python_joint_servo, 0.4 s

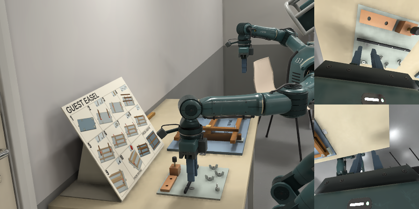R joints 133 69 -110 116 -68 102 48, 361 -313 975, 0 -1 -100, -1 -100 1, 30. L joints 90 72 -88 52 -91 92 -20, 439 638 832, 0 0 -100, -1 -100 0, 27. Torso joints 255. Base. Camera 214 1632 1323, 30 -92 -26, -95 -29 -6
right.servo_j([2.328, 1.202, -1.923, 2.025, -1.179, 1.786, 0.830])
right.gripper.move(0.030)
left.servo_j([1.570, 1.257, -1.529, 0.911, -1.595, 1.607, -0.354])
left.gripper.move(0.027)
torso.move(0.255)
base.move(0.000, 0.000, 0.000)

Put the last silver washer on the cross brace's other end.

left.servo_j([1.547, 1.257, -1.532, 0.916, -1.585, 1.581, -0.349])
